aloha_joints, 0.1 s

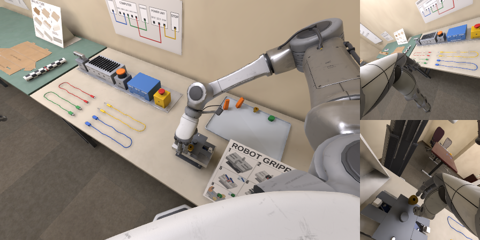R joints 73 58 -106 107 -56 45 84, 393 -139 143, 0 0 -100, -66 75 0, 31, tips 15 27 134, 26 74 135, 6 75 135, -11 44 71. L joints 2 80 8 144 62 -82 53, 473 399 372, 0 0 -100, -100 0 0, 104, tips 9 10 133, 25 -112 135, 6 -113 135, -11 -113 131. Torso joints 841. Base. Camera 124 -21 729, 56 -18 -81, -30 -95 0
[0.033, 1.388, 0.140, 2.516, 1.084, -1.428, 0.921, 1.00, 0.009, 0.010, 0.133, 0.025, -0.112, 0.135, 0.006, -0.113, 0.135, -0.011, -0.113, 0.131, 1.275, 1.014, -1.852, 1.873, -0.983, 0.786, 1.468, 0.30, 0.015, 0.027, 0.134, 0.026, 0.074, 0.135, 0.006, 0.075, 0.135, -0.011, 0.044, 0.071, 0.841, 0.000, 0.000, 0.000]

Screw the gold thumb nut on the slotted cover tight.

[0.032, 1.388, 0.143, 2.519, 1.085, -1.429, 0.922, 1.00, 0.009, 0.010, 0.133, 0.025, -0.112, 0.135, 0.006, -0.113, 0.135, -0.011, -0.113, 0.131, 1.278, 1.017, -1.863, 1.907, -1.009, 0.781, 1.476, 0.30, 0.015, 0.027, 0.134, 0.026, 0.074, 0.135, 0.006, 0.075, 0.135, -0.011, 0.044, 0.071, 0.841, 0.000, 0.000, 0.000]
